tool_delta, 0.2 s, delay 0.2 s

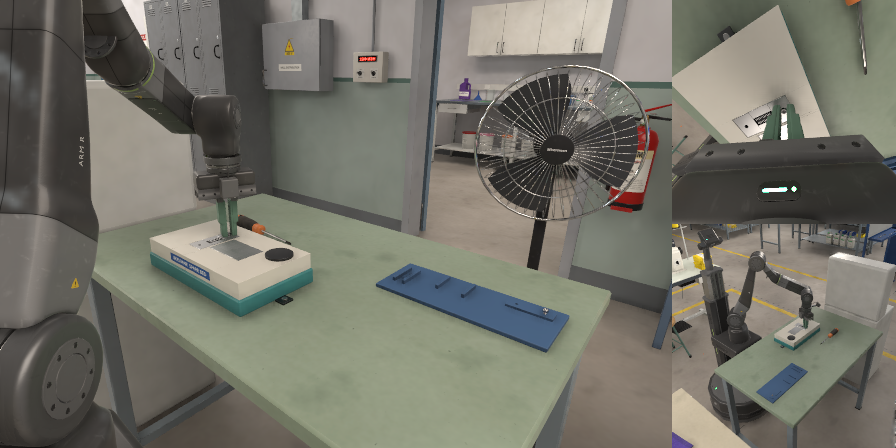R -215 298 805, 0 100 0, 89 0 45, 8. Base. Camera 371, 0 33 94, 100 -1 0

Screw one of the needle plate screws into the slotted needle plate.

R500500500500500532515 B500500500
